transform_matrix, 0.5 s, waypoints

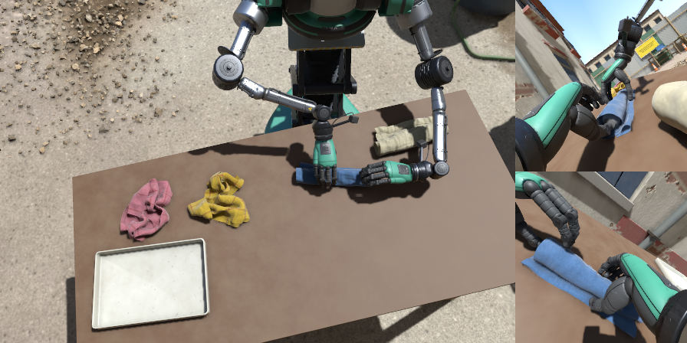R 555 -9 824, 25 11 -96, 97 -2 25, 54, tips 15 12 124, 21 82 125, 4 81 125, -12 82 122, -27 84 109. L 574 109 844, 3 -77 -63, -3 63 -77, 41, tips 15 -19 124, 21 -74 125, 4 -74 125, -13 -75 122, -27 -77 109. Base. Camera 1152 -166 2154, -42 -7 -91, 0 100 -7
right matrix: -0.013 0.968 0.252 0.555 0.994 -0.015 0.110 -0.009 0.110 0.252 -0.961 0.824; gripper: 0.054; thumb: 0.015 0.012 0.124; index: 0.021 0.082 0.125; middle: 0.004 0.081 0.125; ring: -0.012 0.082 0.122; little: -0.027 0.084 0.109
left matrix: -0.999 -0.033 0.033 0.574 -0.046 0.633 -0.773 0.109 0.004 -0.773 -0.634 0.844; gripper: 0.041; thumb: 0.015 -0.019 0.124; index: 0.021 -0.074 0.125; middle: 0.004 -0.074 0.125; ring: -0.013 -0.075 0.122; little: -0.027 -0.077 0.109
base: 0.000 0.000 0.000

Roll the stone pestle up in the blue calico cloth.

right matrix: -0.012 0.967 0.256 0.556 0.994 -0.016 0.109 -0.009 0.110 0.256 -0.960 0.820; gripper: 0.055; thumb: 0.017 0.010 0.125; index: 0.021 0.081 0.125
left matrix: -0.999 -0.035 0.032 0.573 -0.047 0.635 -0.771 0.095 0.006 -0.772 -0.636 0.844; gripper: 0.040; thumb: 0.015 -0.020 0.124; index: 0.021 -0.073 0.125
